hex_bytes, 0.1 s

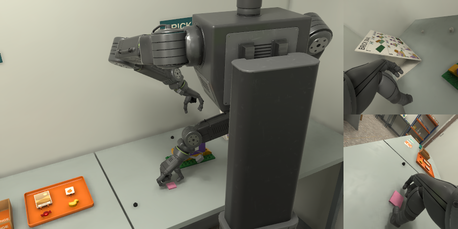R -30 806 976, 0 100 0, -91 0 -41, 31, tips 13 9 91, 13 69 91, 5 37 63, -8 34 56, -18 33 51. L 75 665 1319, 0 100 1, -92 0 -39, 54, tips 12 -5 104, 20 -73 106, 5 -72 105, -9 -34 55, -18 -33 50. Base. Camera 817, -2 46 89, 100 3 0

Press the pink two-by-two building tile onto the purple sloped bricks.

7F67EE82D7E280085BA4380381F7FB7FD7E1800800800800800800800800800800800800800800800800523800800800800800800800800800800800800800800800800800800
